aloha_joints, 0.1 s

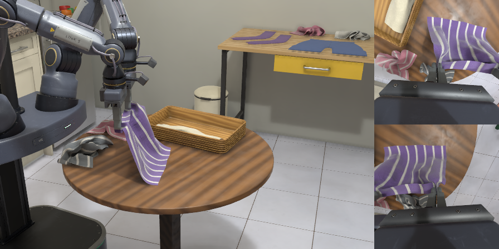R joints -19 39 3 86 -23 64 9, 501 -71 185, 0 0 -100, 40 -92 0, 2. L joints -11 31 16 101 -30 62 67, 436 83 185, 0 0 -100, 40 -91 0, 2. Torso joints 440. Camera 1275 -1134 731, -42 82 -39, 89 45 0
[-0.191, 0.538, 0.281, 1.757, -0.524, 1.084, 1.161, 0.02, -0.337, 0.680, 0.047, 1.498, -0.393, 1.121, 0.160, 0.02, 0.440]

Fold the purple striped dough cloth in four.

[-0.185, 0.516, 0.303, 1.729, -0.511, 1.136, 1.079, 0.00, -0.357, 0.635, 0.037, 1.512, -0.378, 1.153, 0.217, 0.05, 0.440]
